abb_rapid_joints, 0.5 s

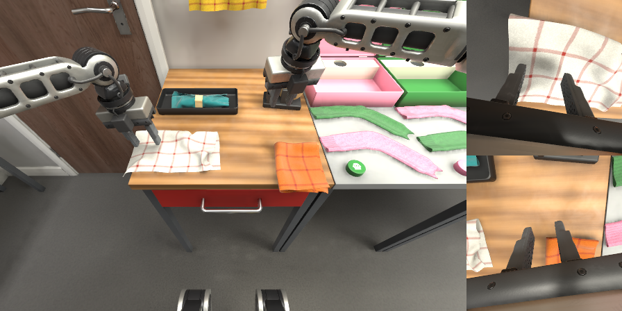R joints 93 31 -96 87 -99 76 48, 545 -121 926, 26 4 -97, 18 -98 1, 31. L joints 76 48 -86 88 -94 78 40, 487 234 839, 0 -12 -99, 0 -99 12, 51. Torso joints 385. Base. Head 0 52. Camera 115 0 1251, 62 0 -79, 0 -100 0
T_ROB_R: MoveAbsJ [92.6,30.7,-95.7,87.3,-98.9,75.7,48.0], vmax, fine, tool0;
T_ROB_R: g_MoveTo 30.5;
T_ROB_L: MoveAbsJ [75.7,47.9,-86.4,88.0,-93.8,78.2,39.8], vmax, fine, tool0;
T_ROB_L: g_MoveTo 50.5;
Set_torso [384.6];
Set_base [0.0,0.0,0.0];
Set_head [0.0,52.0];

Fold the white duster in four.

T_ROB_L: MoveAbsJ [69.6,56.6,-78.8,82.8,-76.8,73.0,21.0], vmax, fine, tool0;
